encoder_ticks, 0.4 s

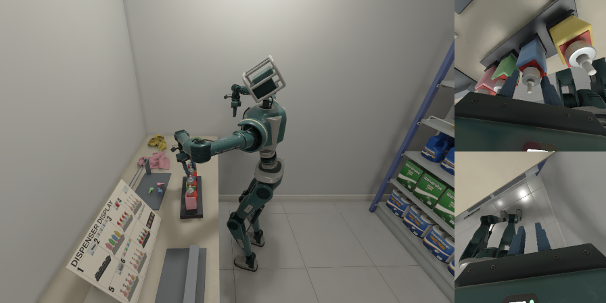R joints 128 80 -111 126 -75 99 35, 333 -333 281, 0 0 -100, 18 -98 0, 22. L joints 104 68 -113 113 -81 95 27, 345 336 165, -30 9 -95, -29 -96 0, 46. Torso joints 441. Base. Camera -207 1205 883, 31 -81 -50, -93 -38 4
3504,2958,783,3477,1191,3177,2450,22,3231,2820,764,3339,1128,3128,2359,46,441,0,0,2048

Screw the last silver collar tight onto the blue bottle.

3504,2958,783,3477,1190,3176,2450,22,3238,2929,775,3375,1142,3025,2843,46,441,0,0,2048
